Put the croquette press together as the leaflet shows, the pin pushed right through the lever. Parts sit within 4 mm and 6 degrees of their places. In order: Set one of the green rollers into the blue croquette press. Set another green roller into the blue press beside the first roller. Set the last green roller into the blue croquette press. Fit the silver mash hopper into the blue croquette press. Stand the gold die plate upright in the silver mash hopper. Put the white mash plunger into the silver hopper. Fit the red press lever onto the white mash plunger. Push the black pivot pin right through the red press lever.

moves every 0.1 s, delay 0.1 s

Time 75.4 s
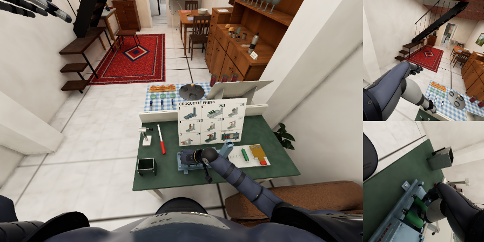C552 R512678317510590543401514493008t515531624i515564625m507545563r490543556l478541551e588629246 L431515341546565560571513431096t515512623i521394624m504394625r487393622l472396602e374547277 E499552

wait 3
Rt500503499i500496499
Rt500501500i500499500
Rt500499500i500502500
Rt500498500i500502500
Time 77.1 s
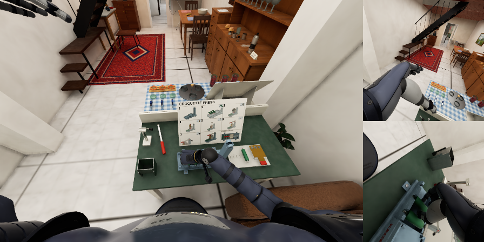C552 R512678316510590543401514493013t515527624i515567625m507543570r490541563l479539557e588629246 L431515341546565560571513431096t515512623i521394624m504394625r487393622l472396602e374547277 E499552

R499475500m500500502e500500502
R500464500501500500500m499500502e503498505
R503454500501500501500r500499501e506496509
R505447501501500501500m500501501e506495512
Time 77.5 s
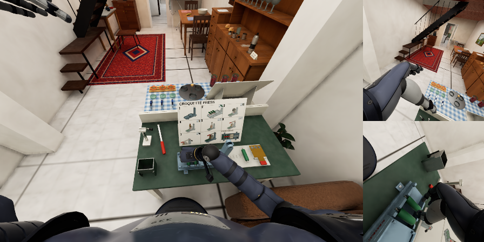C552 R512668316509589544401514493014t515526624i515568625m506543573r490541565l478539559e589628247 L431515341546565560571513431096t515512623i521394624m504394625r487393622l472396602e374547277 E499552

R505444501501500501500m500501501r500499501e505495516
R506443501501500501500e503494520
R506443500501499501500e502493523
R509445501502500501500e502492525
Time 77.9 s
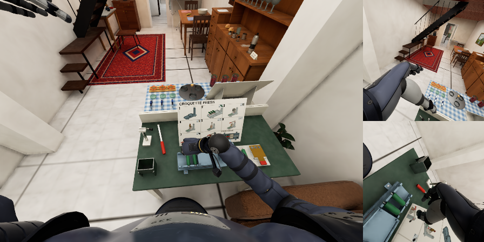C552 R514644317507589546401512493015t515526624i515568625m506544574r490540566l479539559e591626254 L431515341546565560571513431096t515512623i521394624m504394625r487393622l472396602e374547277 E499552

R513450502502500501500e504490523
R522460502501500502500e513488515
R534473503501500502500e525486500
R545486504501500501500e536484485
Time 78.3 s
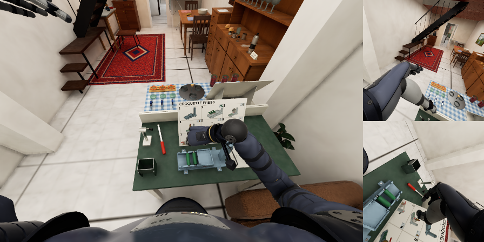C552 R520622317505588548401509493015t515526624i515568625m506544574r490540566l479539559e594621262 L431515341546565560571513431096t515512623i521394624m504394625r487393622l472396602e375547277 E499552

R553494504501500501500e542481471
R558499505501500502500e542479463
R559501505502500502500e537478460
R558501505502500501500e530478462
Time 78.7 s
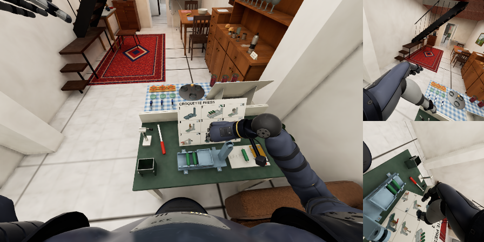C552 R542618319503587550400507493015t515526624i515568625m506544574r490540566l479539559e611613251 L431515341546565560571513431096t515512623i521394624m504394625r487393622l472396602e374547277 E499552

R557502505e523480465
R554507505501500501500e513487468
R549516505502500501500e504495471
R542528504502500501500
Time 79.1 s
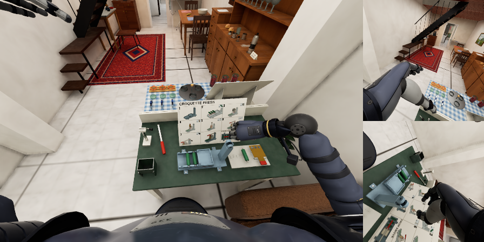C552 R567619320500586552400505493015t515526624i515568625m506544574r490540566l479539559e621605235 L431515341546565560571513431096t515512623i521394624m504394625r487393622l472396602e374547277 E499552

R534539503502500501500
R530547502
R527551502501500501500
R526552502502500501500
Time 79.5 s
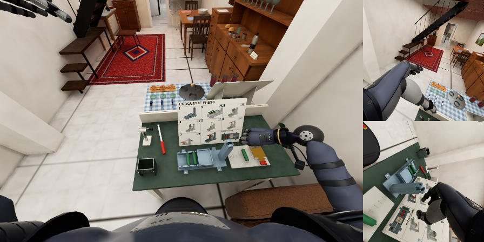C552 R584638322498584554400503492015t515526624i515568625m506544574r490540566l479539559e617609224 L431515341546565560571513431096t515512623i521394624m504394625r487393622l472396602e374547277 E499552

R527552502502500501500
R526550502
R524548502501500501500
R519542501
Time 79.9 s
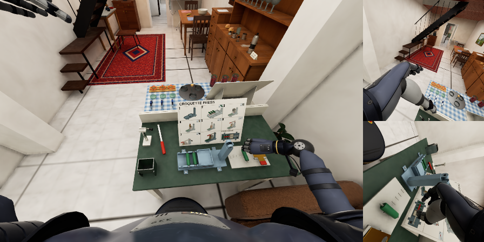C552 R594658323496583556400501492015t515526624i515568625m506544574r490540566l479539559e613612224 L431515341546565560571513431096t515512623i521394624m504394625r487393622l472396602e374547277 E499552

R514533501501501500500
R508521501
R503511500501500500500
R501504500
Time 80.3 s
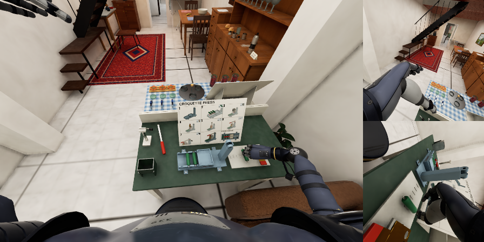C552 R601673323496582557400499493015t515526624i515568625m506544574r490540566l479539559e610616226 L431515341546565560571513431096t515512623i521394624m504394625r487393622l472396602e374547277 E499552

R500501500
hold
hold
hold
R500504500
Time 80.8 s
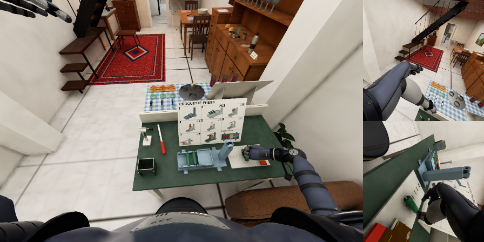C552 R601674323495582557400500493015t515526624i515568625m506544574r490540566l479539559e609616227 L431515341546565560571513431096t515512623i521394624m504394625r487393622l472396602e374547277 E499552

R501509500
R501515500500500499500
R500517500
R500514500
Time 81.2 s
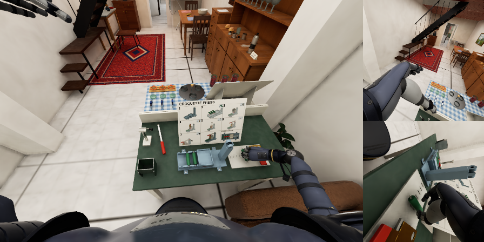C552 R601679323496582557400500493015t515526624i515568625m506544574r490540566l479539559e608617228 L431515341546565560571513431096t515512623i521394624m504394625r487393622l472396602e374547277 E499552

R500508499
R500503500
hold
hold
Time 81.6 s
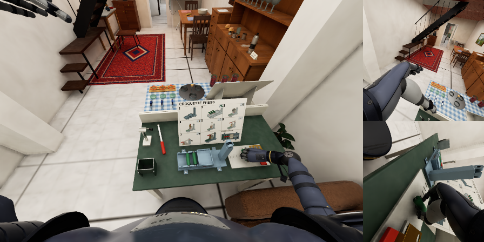C552 R601682323496582557400500493015t515526624i515568625m506544574r490540566l479539559e607618229 L431515341546565560571513431096t515512623i521394624m504394625r487393622l472396602e374547277 E499552

hold
Rt500504500i500493500
Ri501491500
Ri500496500
Rt500499500
Rt500506498i500494498m500500499r500500499
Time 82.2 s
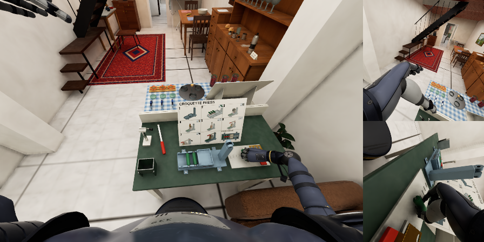C552 R601682323496582557400501493010t515529624i516563626m506544574r490540566l479539559e607618229 L431515341546565560571513431096t515512623i521394624m504394625r487393622l472396602e374547277 E499552

Rt501513497i502487496m500500497r500500497l501500497
Rt501517495i502484494
Rm500500497r500500497
Ri503484495m500500497r500500497l501500498
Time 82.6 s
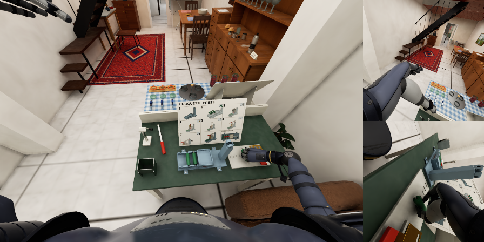C552 R601682323496582557400501493008t515530624i515562625m506544572r490540563l479539557e607618229 L431515341546565560571513431096t515512623i521394624m504394625r487393622l472396602e374547277 E499552

Rt501516495m500500497l500500498
Rm500500497r500500497l500500498
Rm500500497l500500498
Rm500500497r500501497l500501498
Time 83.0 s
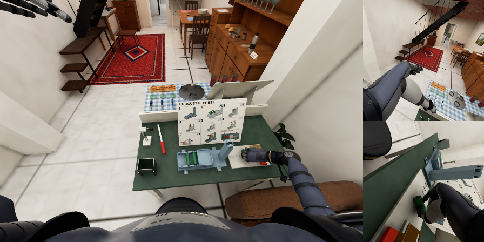C552 R601682323496582557400501493008t515530624i516561625m506544568r490540560l479539555e607618229 L431515341546565560571513431096t515512623i521394624m504394625r487393622l472396602e374547277 E499552

R500498500
R500495499t502516495m500500497l500501498
R498487500r500501499
R495476502
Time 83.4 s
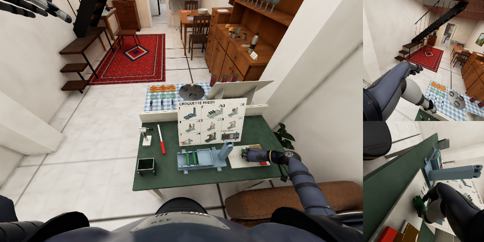C552 R601680323496582557400501493008t515530624i516562625m506544564r490541557l478541552e608618228 L431515341546565560571513431096t515512623i521394624m504394625r487393622l472396602e374547277 E499552

R490466505
R485457508500500499500m500501499r499501499l500501499
R481451510
R477448511500500499500
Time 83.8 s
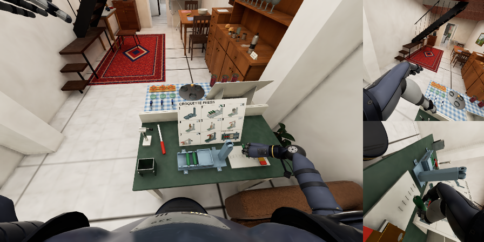C552 R597667326497582557400502493008t515530624i516562625m506545563r490542557l478541551e611615227 L431515341546565560571513431096t515512623i521394624m504394625r487393622l472396602e374547277 E499552

R476446512500500499500
R476446512500500499500e509493516
R476447512
R476448512500500499500
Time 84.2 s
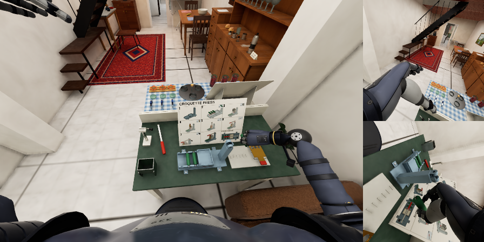C552 R587643331499582557400504493008t515530624i516562625m506545562r490542556l478542551e616611231 L431515341546565560571513431096t515512623i521394624m504394625r487393622l472396602e374547277 E499552

R472452510
R467460507500499499500
R459472504
R451484500501500499500e488508524
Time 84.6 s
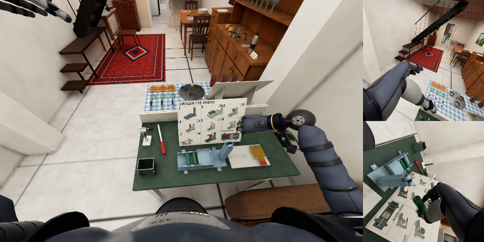C552 R575623335500582557400506493008t515530624i516562625m506545562r490542556l478542551e619607242 L431515341546565560571513431096t515512623i521394624m504394625r487393622l472396602e374547277 E499552

R445493497e481514523
R441497495500500499500e476516525
R441500494e472517526
R441502494501499499500e468518525
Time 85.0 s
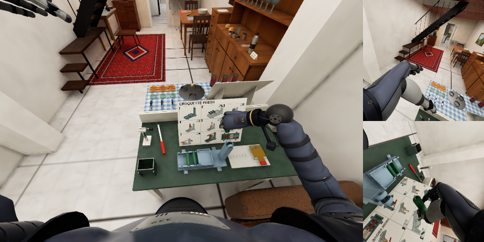C552 R548619334503582557401508493008t515530624i516562625m506545562r490542556l478542551e608614256 L431515341546565560571514431096t515512623i521394624m504394625r487393622l472396602e374547277 E499552

R446508492e466518518
R452516490500500499500
R460528488500500499500
R468540485t503516495r500501500
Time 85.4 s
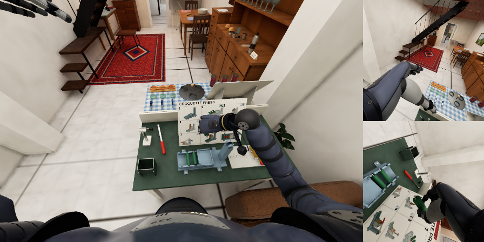C552 R528622331504582558401510493008t515530624i516562625m506545562r490542556l478542551e598620261 L431515341546565560571513431096t515512623i521394624m504394625r487393622l472396602e374547277 E499552

R474548483500500499500
R476551482
R476552482501500499500e484514470
R476552482e482513471
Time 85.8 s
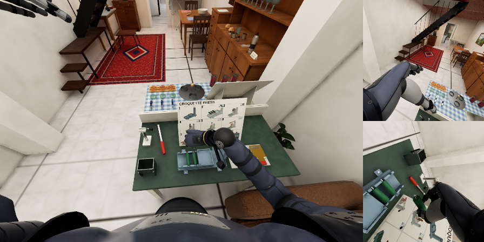C552 R515642325505582557401511493008t516530624i516562625m506545562r490543556l478542550e590626253 L431515341546565560571513431096t515512623i521394624m504394625r487393622l472396602e374547277 E499552

R476550483500499499500e483510475
R479547484500499499500
R483540487
R489531491
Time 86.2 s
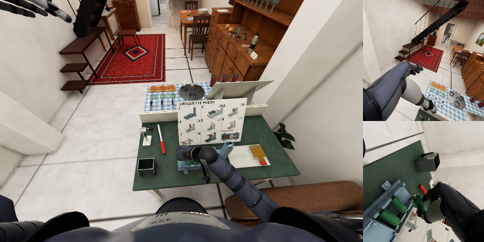C552 R505664318507581558401513492008t516530624i516562625m506545562r490543556l478542550e583631242 L431515341546565560571513431096t515512623i521394624m504394625r487393622l472396602e374547277 E499552

R494520495500500500500
R498510498
R499504499
hold
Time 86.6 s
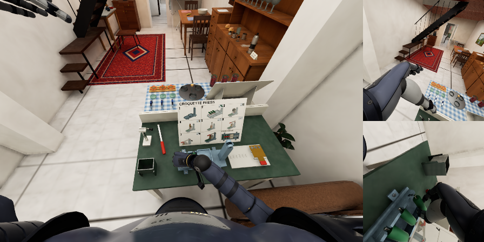C552 R501674315507581558401514492008t517530624i516562625m506545562r490543556l478542550e580632239 L431515341546565560571513431096t515512623i521394624m504394625r487393622l472396602e374547277 E499552

hold
hold
R501502502
R502505503501499500500
R501506502
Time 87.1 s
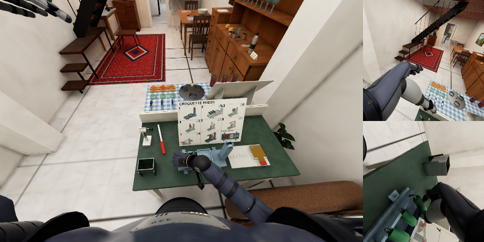C552 R501675316507581558401514492008t517530624i516562625m506545562r490543556l478542550e580632239 L431515341546565560571513431096t515512623i521394624m504394625r487393622l472396602e374547277 E499552

R500507501
R500507500
R500506499
R500505499
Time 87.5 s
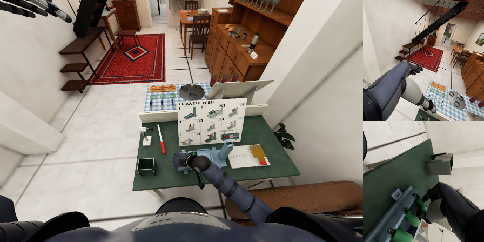C552 R502678316506581559401514492008t516530624i516562625m506545562r490543556l478542550e580632239 L431515341546565560571513431096t515512623i521394624m504394625r487393622l472396602e374547277 E499552

R500504500
hold
hold
Rt501512497i501488496
Rt500504499i500496499
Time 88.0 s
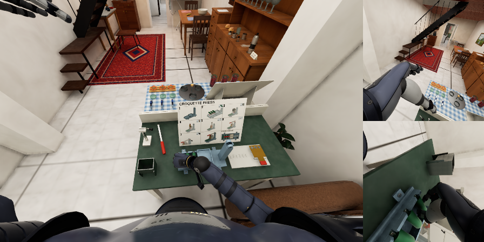C552 R502679316506581559401514491008t516530624i516562625m506545562r490543556l478542550e580632239 L431515341546565560571513431096t515512623i521394624m504394625r487393622l472396602e374547277 E499552

Rt500499500i500501500
Rt500498500i500502500
Rt500497500i500503500
hold
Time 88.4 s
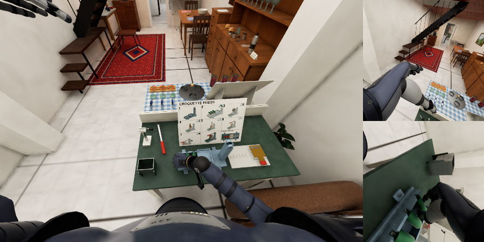C552 R502679316506581559401514491011t516528624i516564625m506545562r490543556l478542550e580632239 L431515341546565560571513431096t515512623i521394624m504394625r487393622l472396602e374547277 E499552

Rt500499500
Ri500502500m500499505r500498503l500499503
Rm500498507r500497504
Rt499500500m500498507r500498506l501498506
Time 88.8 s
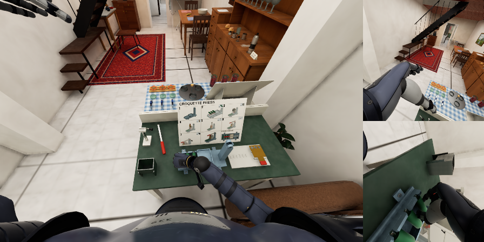C552 R502679316506581559401514491014t516527624i516566625m506545564r490542557l478541551e580632239 L431515341546565560571513431096t515512623i521394624m504394625r487393622l472396602e374547277 E499552

Ri499500500m500500504l501499503
Rm500501504
Rm500500502r500500502l500500502
R500499500t500495501i500504500m500500502r500500502
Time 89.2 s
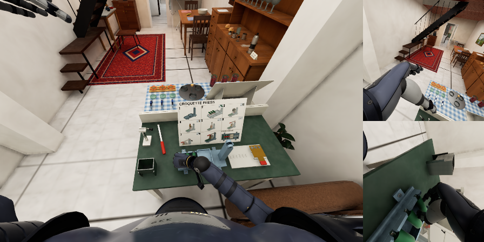C552 R502679316506581559401514491014t515526624i515567626m507543571r490540563l478540556e580632239 L431515341546565560571513431096t515512623i521394624m504394625r487393622l472396602e374547277 E499552

R500496500t500487501i500513500m500500502r500500502
R499491500500499500500t500479500i500520500r500500502l500500502
R497484499500496500500t500471499i500521500
R495478498500492500500t501473498l501500501
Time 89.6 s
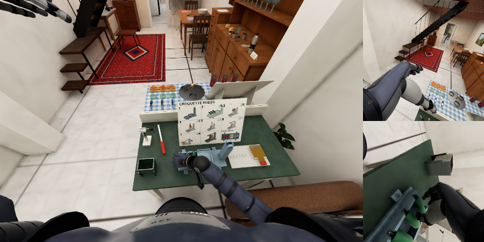C552 R501676316505581559401514490035t514514625i515584626m507543574r490540566l478539559e581632241 L431515341546565560571513431096t515512623i521394624m504394625r487393622l472396602e374547277 E499552

R491473498500486501500t501487499e508496519
R487470497500481502500t500501500e510493527
R484470496500476503500t500506501e512489535
R483471496500473503500e509487540
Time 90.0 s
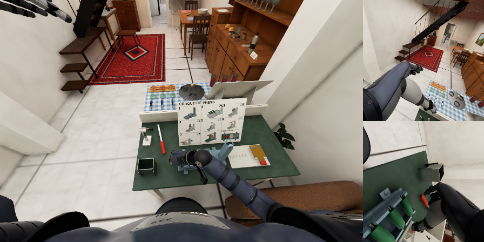C552 R497666315493580559405512472058t515495624i515594626m507543574r490540566l479539559e584630248 L431515341546565560571513431096t515512623i521394624m504394625r487393622l472396602e374547277 E499552

R481474495500472503500e503487540
R479477495499472503500e495488539
R476483495499472503500e486490536
R472490495499471503500
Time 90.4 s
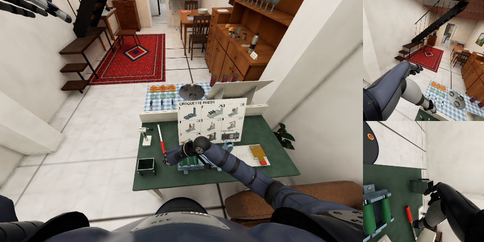C552 R487654312467579551423509436054t515500624i515594626m507543574r490540566l479539559e585625264 L431515341546565560571513431096t515512623i521394624m504394625r487393622l472396602e374547277 E499552

R469496494498471503500
R467498494498472503500
R466499493498472503500
R467500493498473502500
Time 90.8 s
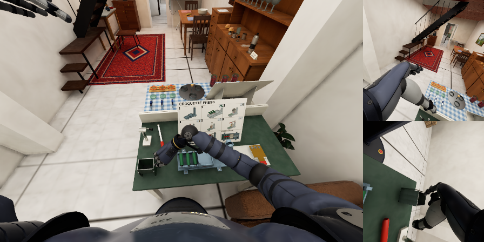C552 R473652309445578530457505410053t515500624i515594626m507543574r490540566l479539559e574621279 L431515341546565560571513431096t515512623i521394624m504394625r487393622l472396602e374547277 E499552

R468501494498474502500
R471503495498476502500
R478504496498482501500
R486505497499488500500
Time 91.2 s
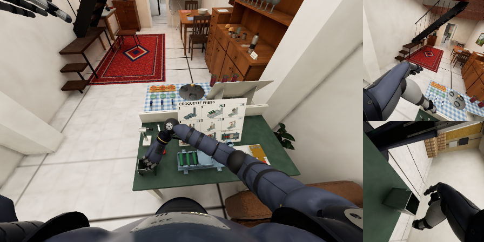C552 R459652306436577504495501400053t515500624i515594626m507543574r490540566l479539559e555615289 L431515341546565560571513431096t515512623i521394624m504394625r487393622l472396602e374547277 E499552

R493505498500494500500e489492508
R498504500e499494507
R501503500e501497503
hold
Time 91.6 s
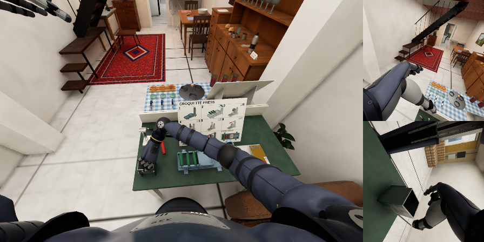C552 R455654305436577496507500400053t515500624i515594626m507543574r490540566l479539559e548612292 L431515341546565560571513431096t515512623i521394624m504394625r487393622l472396602e375547277 E499552

hold
R500500500
R500501500
R500505500
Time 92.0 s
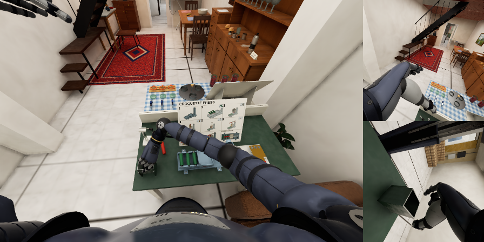C552 R455655305436577496506500400053t515500624i515594626m507543574r490540566l479539559e548612292 L431515341546565560571513431096t515512623i521394624m504394625r487393622l472396602e374547277 E499552

R500511499e500499502
R500518499e500497504
R501522500e498497503
R500518499499500500500e498497502
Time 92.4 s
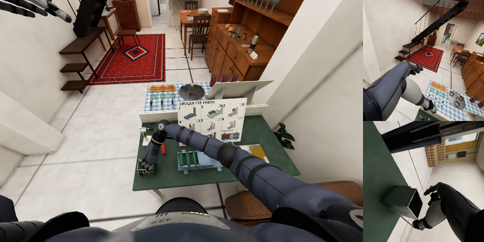C552 R455659305436577496506500400053t515500624i515594626m507543574r490540566l479539559e548611293 L431515341546565560571513431096t515512623i521394624m504394625r487393622l472396602e374547277 E499552

R500511500e498498502
Re500499501
hold
hold
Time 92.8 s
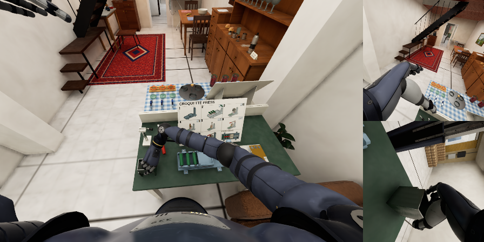C552 R455665304436577495506499400053t515500624i515594626m507543574r490540566l479539559e547610294 L431515341546565560571513431096t515512623i521394624m504394625r487393622l472396602e374547277 E499552

hold
Rt500509500i500493500
Rt500512500i500489500
Rt500512500i500490500
Rt500499500i500501500
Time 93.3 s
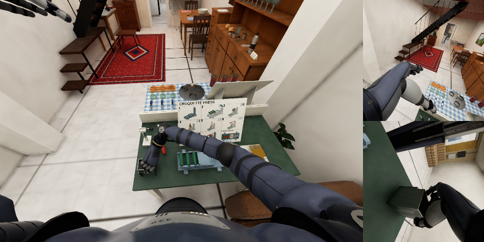C552 R455665304436577495506499400040t515509624i515585626m507543574r490540566l479539559e547610294 L431515341546565560571513431096t515512623i521394624m504394625r487393622l472396602e374547277 E499552

Rt500508500i500493500m500500499r500500499
Rt501519498i501481498m500500497r500500497l500500497
Rt502530495i503471495
Ri503473495m500500497r500500497
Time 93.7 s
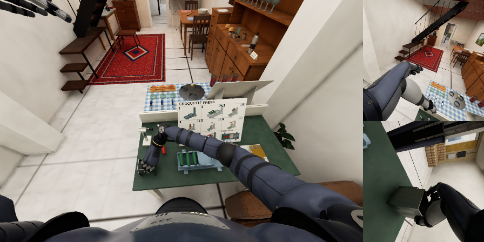C552 R455665304436577495506499400035t515512625i515582626m507544572r490540564l479540558e547610294 L431515341546565560571513431096t515512623i521394624m504394625r487393622l472396602e374547277 E499552

Rt502531493i503471493m500500497r500500497l501501498
Rt502530494i503471494m500500497l501501498
Rt502529494i502472494m500500497r500500497l501501498
Rt502527495i502474495m500500497l500500498
Rt502525495i502476496m500500497r500501497l500500498
R500498500t502522496i502479497m500500497l500500498
R500495500t502521496i502480497r500501498l500501498e503496504
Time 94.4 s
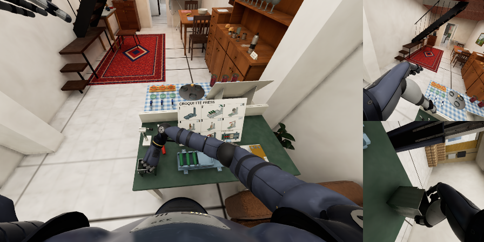C552 R455665304436577495506499400035t515513625i515582626m507544565r490541558l479541553e547610294 L431515341546565560571513431096t515512623i521394624m504394625r487393622l472396602e374547277 E499552

R504489500500502500500t501520497i502481497m500501498r500501498e511495506
R510484501500505500500
R519482502500510500500m500501499r499501499
R529482503500515500500
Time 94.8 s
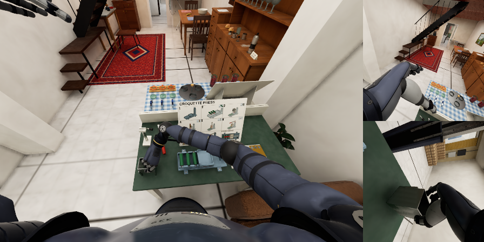C552 R457661305436577498503499400035t516513624i516582625m507544563r490541556l478541551e552609295 L431515341546565560571513431096t515512623i521394624m504394625r487393622l472396602e375547277 E499552

R538483504500520501500
R542485505500523501500
R544486505500524500500
R544486505500524500500
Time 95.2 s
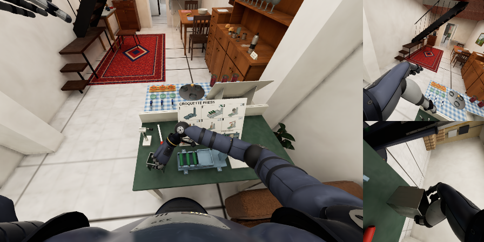C552 R472654307438577517474500403036t516513624i516582625m507545563r490542556l478542551e576611290 L431515341546565560571513431096t515512623i521394624m504394625r487393622l472396602e374547277 E499552

R544487505500525501500e555492475
R544488505500525501500
R544490506500524500500
R544494506500524500500
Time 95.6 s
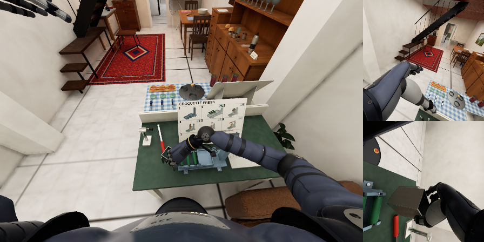C552 R492648310448576539440500420036t516513624i516582625m507545563r490542556l478542551e600608279 L431515341546565560571513431096t515512623i521394624m504394625r487393622l472396602e374547277 E499552

R544497506500525500500
R545499506500525500500
R545499507500525500500
R544500507500525500500
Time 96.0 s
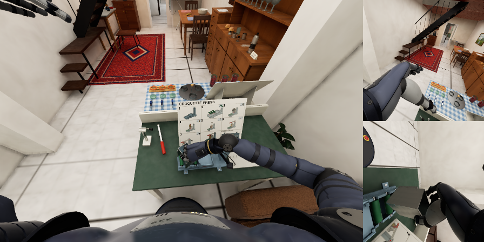C552 R512647314466577555415500448036t516513624i516582625m507545563r490542556l478542551e617602264 L431515341546565560571513431096t515512623i521394624m504394625r487393622l472396602e374547277 E499552

R542500507500523500500
R539502506500521500500
R531504505500518499500
R521505504500512499500
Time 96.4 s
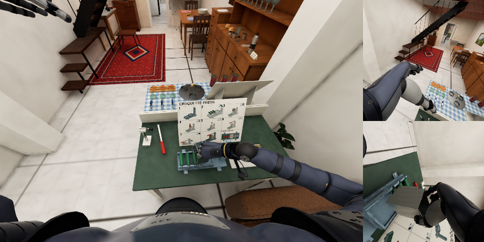C552 R532647317487577563402499480036t516513624i516582625m507545563r490542556l478542551e626595251 L431515341546565560571513431096t515512623i521394624m504394625r487393622l472396602e374547277 E499552

R512505503501507500500
R505505501
R500503500
R499501500
